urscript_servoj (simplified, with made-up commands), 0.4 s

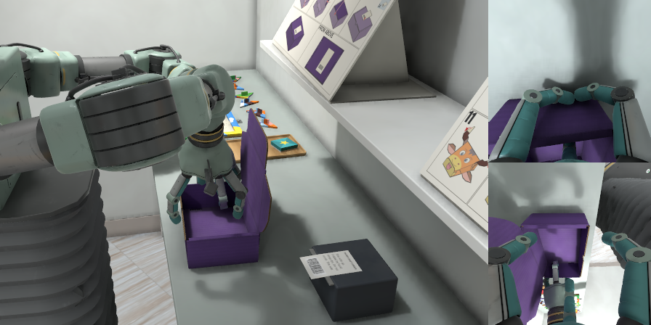R joints 114 32 -110 114 -91 74 83, 438 -74 892, -1 24 -97, -88 47 12, 111, tips 0 -63 146, 55 31 147, -55 32 146. L joints 83 33 -90 110 -140 106 77, 488 129 771, 14 3 -99, 83 54 13, 10, tips 0 17 131, 2 0 132, -18 -11 132. Torso joints 236. Base. Camera 388 -908 1386, 13 89 -44, 99 -14 1
right: servoj([1.9849, 0.5600, -1.9197, 1.9835, -1.5836, 1.2924, 1.4454])
right: rq_move(57)
right: set_thumb([0.000, -0.063, 0.146])
right: set_index([0.055, 0.031, 0.147])
right: set_middle([-0.055, 0.032, 0.146])
left: servoj([1.4419, 0.5693, -1.5748, 1.9220, -2.4360, 1.8574, 1.3424])
left: rq_move(237)
left: set_thumb([0.000, 0.017, 0.131])
left: set_index([0.002, 0.000, 0.132])
left: set_middle([-0.018, -0.011, 0.132])
set_torso([0.236])
set_base([0.000, 0.000, 0.0000])

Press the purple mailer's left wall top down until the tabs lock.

right: servoj([1.9836, 0.5633, -1.9187, 1.9858, -1.5827, 1.2896, 1.4456])
right: rq_move(56)
right: set_index([0.054, 0.031, 0.147])
left: servoj([1.4420, 0.5695, -1.5748, 1.9230, -2.4368, 1.8576, 1.3433])
left: rq_move(245)
left: set_thumb([0.000, 0.014, 0.130])
left: set_index([-0.005, 0.001, 0.128])
left: set_middle([-0.012, -0.007, 0.129])
set_base([0.000, 0.000, 0.0001])
